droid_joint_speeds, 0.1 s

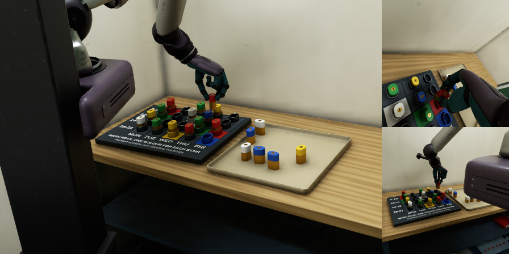R joints 40 69 41 95 77 -64 -44, 553 -184 128, 1 0 -100, 22 -98 0, 14, tips 15 33 124, 24 62 125, 6 62 125, -10 43 56, -22 42 51. Torso joints 913. Camera -842 -457 629, 90 22 -39, 20 -98 -9

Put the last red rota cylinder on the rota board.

[-0.44, 0.20, 0.12, -0.54, 0.52, -0.53, 0.35, 1.00, 0.000, 0.000, 0.000, 0.000, 0.000, 0.000, 0.000, 0.000, 0.000, 0.000, 0.000, 0.000, 0.000, 0.000, 0.000, 0.000]
